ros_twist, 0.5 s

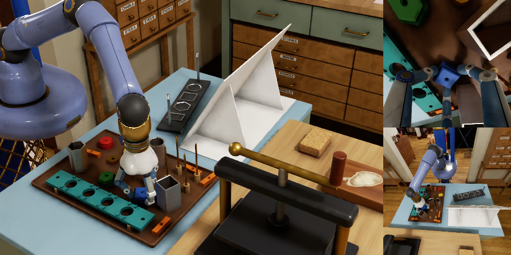R 615 -106 825, 0 0 -100, 83 56 0, 44, tips 0 -28 145, 27 15 146, -27 15 146. Base. Camera 1264 -802 1660, -48 68 -56, 83 56 -3

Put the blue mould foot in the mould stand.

twist: {linear: {x: -0.015, y: 0.038, z: 0.182}, angular: {x: 0.00, y: -0.01, z: -0.04}}
gripper: {position: 0.029}
thumb: {thumb_x: 0.000, thumb_y: 0.000, thumb_z: 0.000}
index: {index_x: 0.000, index_y: 0.000, index_z: 0.000}
middle: {middle_x: 0.000, middle_y: 0.000, middle_z: 0.000}
cmd_vel: {linear: {x: 0.000, y: 0.000}, angular: {z: 0.000}}
